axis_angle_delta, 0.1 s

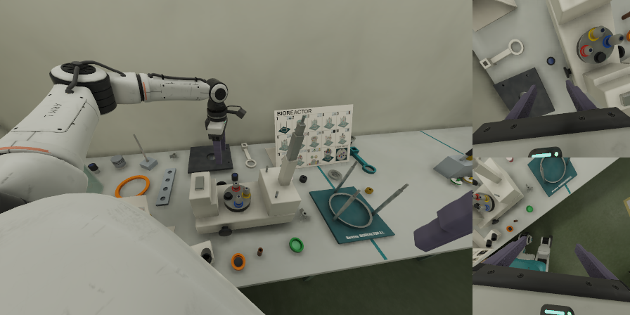R 335 -162 1160, 0 0 -100, 0 -100 0, 128. L 503 395 929, 0 0 -100, -87 -50 0, 77. Base. Head 36 42. Camera 137 49 1361, 60 44 -67, 59 -81 0

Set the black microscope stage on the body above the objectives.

right position: 0.0 0.0 0.0
left position: 1.2 3.9 -3.2; rotation: 0.03 -0.03 1.00 5.7; gripper: 8.7
base: 0.0 0.0 0.0
